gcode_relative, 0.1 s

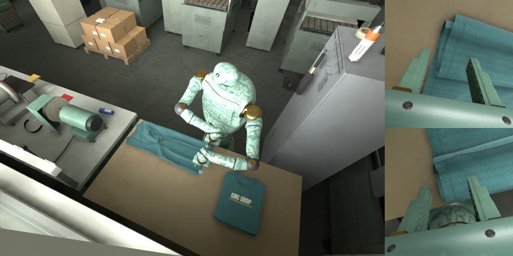R 282 106 56, 4 -11 -99, 42 -90 11, 47. L 464 176 58, 4 -9 -100, 44 -89 10, 48. Base. Camera 877 520 1283, -40 -42 -81, -74 67 2

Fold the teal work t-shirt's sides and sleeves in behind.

T1 G91 G1 X-0.1 Y-0.2 Z-7.4 A0.0 B0.0 C0.0 S44.2
T2 G91 G1 X0.4 Y-0.1 Z-8.0
